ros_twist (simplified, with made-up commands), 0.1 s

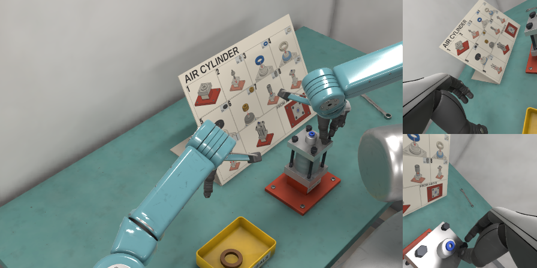R 494 -135 171, -1 0 -100, 30 -95 0, 7, tips 14 31 124, 16 61 125, 6 45 63. L 525 190 172, 0 0 -100, -96 28 0, 57, tips 15 -10 124, 21 -83 126, 4 -83 125. Base. Camera -159 616 1005, 64 -40 -66, -52 -85 0

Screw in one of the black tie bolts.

right_twist: {linear: {x: 0.000, y: 0.000, z: 0.000}, angular: {x: 0.02, y: -0.03, z: 2.27}}
right_gripper: {position: 0.007}
right_thumb: {thumb_x: 0.000, thumb_y: 0.000, thumb_z: 0.000}
right_index: {index_x: 0.000, index_y: 0.000, index_z: 0.000}
right_middle: {middle_x: 0.000, middle_y: 0.000, middle_z: 0.000}
left_twist: {linear: {x: 0.000, y: 0.000, z: 0.000}, angular: {x: 0.00, y: 0.00, z: 0.00}}
left_gripper: {position: 0.058}
left_thumb: {thumb_x: 0.000, thumb_y: 0.000, thumb_z: 0.000}
left_index: {index_x: 0.000, index_y: 0.000, index_z: 0.000}
left_middle: {middle_x: 0.000, middle_y: 0.000, middle_z: 0.000}
cmd_vel: {linear: {x: 0.000, y: 0.000}, angular: {z: 0.00}}
